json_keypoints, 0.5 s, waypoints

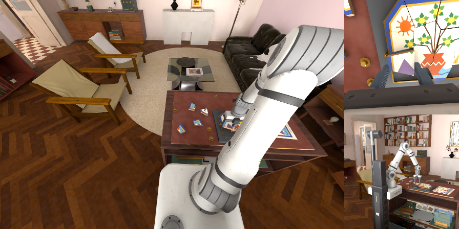R 432 -194 894, 0 0 -100, 1 -100 0, 57. Base. Head 3 52. Camera -1 154 1530, 62 3 -78, 5 -100 0
{"arm": {"points": [432.6, -194.3, 1013.7, 432.3, -155.5, 893.7, 432.7, -232.9, 893.6]}, "base": [0.0, 0.0, 0.000], "head": [0.052, 0.900]}

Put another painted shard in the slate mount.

{"arm": {"points": [431.5, -193.5, 999.6, 432.2, -156.4, 879.6, 432.6, -230.4, 879.5]}, "base": [-0.1, 0.0, 0.000]}
